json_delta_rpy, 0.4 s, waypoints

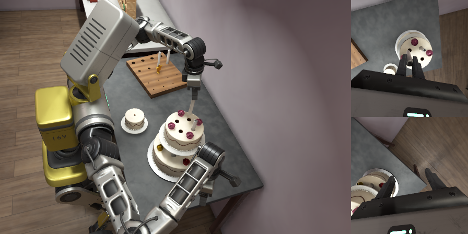R 358 -404 269, 12 -8 -99, -58 -82 0, 80. L 440 -71 383, 18 -9 -98, -46 -89 0, 14. Base. Camera 24 -689 1062, 33 58 -74, 93 -35 14

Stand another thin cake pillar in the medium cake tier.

{"right": {"position": {"x": -0.4, "y": 0.4, "z": 0.2}}, "left": {"position": {"x": 0.5, "y": -8.2, "z": -20.0}, "rotation": {"roll": -0.3, "pitch": 0.3, "yaw": -0.2}, "grip": 0.07}, "base": {"forward": 0.0, "left": 0.1, "turn_left": 0.0}}
